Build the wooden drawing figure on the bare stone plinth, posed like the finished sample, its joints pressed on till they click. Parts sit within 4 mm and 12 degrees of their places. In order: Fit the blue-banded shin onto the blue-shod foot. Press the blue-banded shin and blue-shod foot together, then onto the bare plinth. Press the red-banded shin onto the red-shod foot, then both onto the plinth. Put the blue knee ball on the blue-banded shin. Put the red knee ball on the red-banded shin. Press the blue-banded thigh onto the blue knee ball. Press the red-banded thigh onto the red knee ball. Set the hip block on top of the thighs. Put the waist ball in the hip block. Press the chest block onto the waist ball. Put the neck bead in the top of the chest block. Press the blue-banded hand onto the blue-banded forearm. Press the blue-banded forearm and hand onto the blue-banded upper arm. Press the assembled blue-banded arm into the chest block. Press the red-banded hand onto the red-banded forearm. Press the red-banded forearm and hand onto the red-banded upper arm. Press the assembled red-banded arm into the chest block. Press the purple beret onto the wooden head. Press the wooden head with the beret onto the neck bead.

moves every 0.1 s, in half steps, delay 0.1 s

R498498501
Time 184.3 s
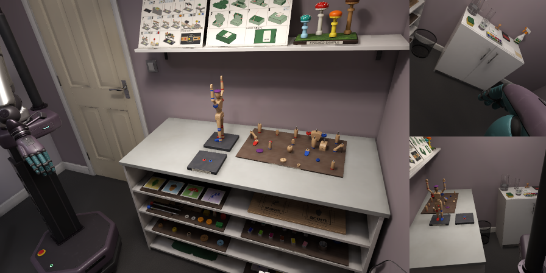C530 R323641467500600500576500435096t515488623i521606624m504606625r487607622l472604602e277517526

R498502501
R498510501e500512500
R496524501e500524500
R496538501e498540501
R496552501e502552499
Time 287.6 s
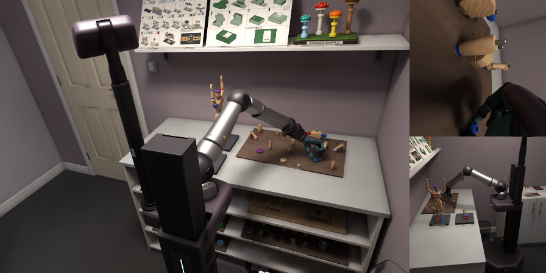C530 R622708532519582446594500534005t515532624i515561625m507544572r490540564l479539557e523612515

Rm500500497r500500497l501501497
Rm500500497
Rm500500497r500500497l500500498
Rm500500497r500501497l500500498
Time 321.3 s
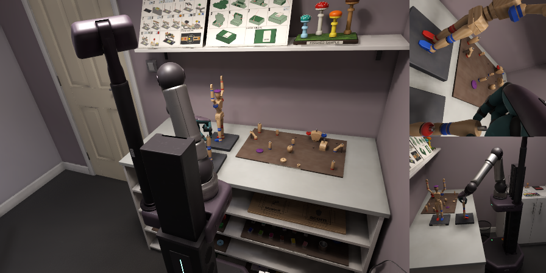C530 R484671547530590468580495560008t515531624i515563625m506545563r490543557l478541552e461567479

R499508498r500500499l500500499
R501512496
R501516496l500501499
R501518496
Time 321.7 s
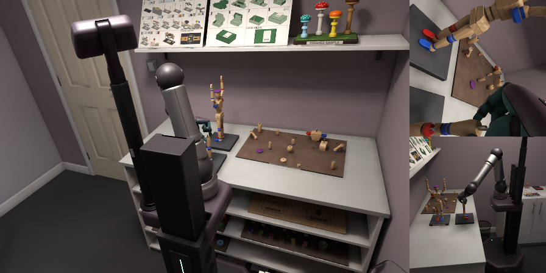C530 R484672547532589467580493560008t514531624i515564625m506545563r490543556l478542551e461568480

R501520496
R500520494
R500520494
hold
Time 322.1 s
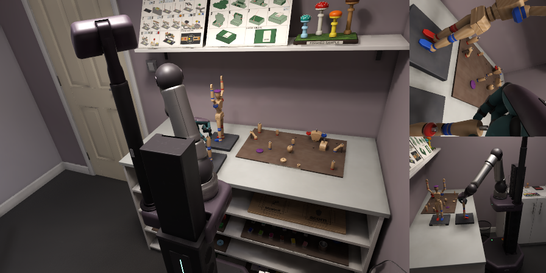C530 R484672547532589467580493560007t512532624i515564625m506545563r490543556l478542551e460568481

hold
R503512495
R503506497t506530487i506469486m500500499
R503500497t502511497i502489497m500500499
R505496496t500499500i500501500m500500501
Rt500497500i500503500m500500501
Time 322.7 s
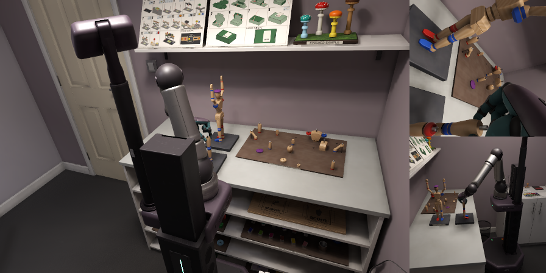C530 R484672547532589467580493560009t512531624i515566625m506545563r490543556l478542551e460568480

Rt500495500i500505500
Rt501491500i500507500m500499505r500500503l500498504
R501498498t502492500i500504500m500500506r500499503l500499503
Rt502496500i500501500m500500506r500498507l501498506
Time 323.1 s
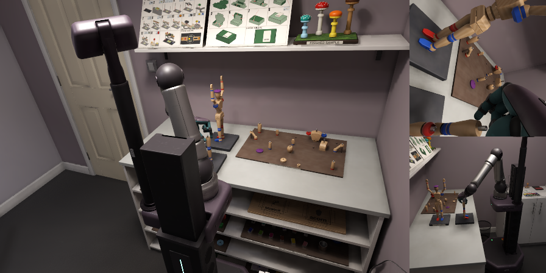C530 R484672547532589467580494560019t513524624i515572625m506544566r490542557l478541553e461568480

R501496498m500500505r500499504l500500503
R505488494m500500502l500500503
R510476493502498501500t501501501m500500502r500500502l500500502
R524456489507496504500m500500502
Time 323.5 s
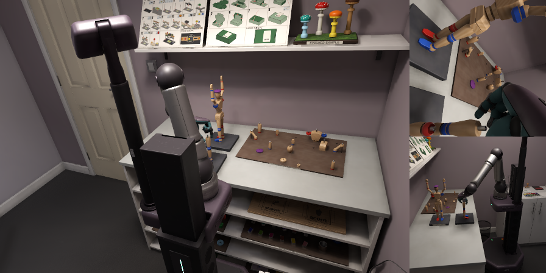C530 R485671547532589467580494560021t514522624i515572625m507544572r490541562l478540557e461567479

R540438488512494505500m500499503r500500502
R567422495521488508500m500500501r500500502l501500501
R593414506529484512500t500499500i500501500m500500501
R616420520534480515500l500499501
